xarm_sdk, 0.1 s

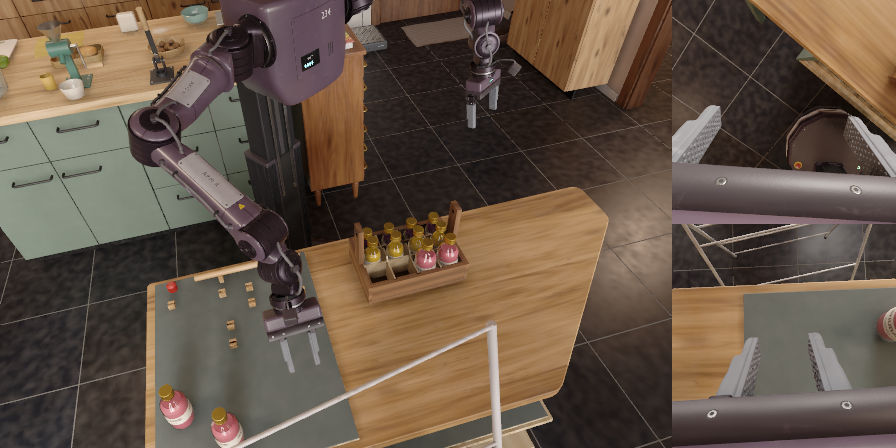R 555 -557 191, 42 -26 -87, -54 -84 0, 42. L 474 312 283, 17 0 -99, -3 -100 0, 110. Base. Camera 947 -859 1070, -48 52 -71, 77 64 -5
right.set_servo_cartesian([555.4, -556.6, 191.1, -179.9, -29.7, -32.5])
right.set_gripper_position(325)
left.set_servo_cartesian([473.7, 312.3, 282.6, -179.9, -9.8, -1.9])
left.set_gripper_position(850)
base.move(0.0, 0.0, 0.0)

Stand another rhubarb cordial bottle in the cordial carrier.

right.set_servo_cartesian([534.0, -606.8, 189.8, -180.1, -30.2, -37.8])
left.set_servo_cartesian([473.5, 312.1, 282.8, -179.9, -9.8, -1.9])
base.move(0.0, 0.1, 0.0)
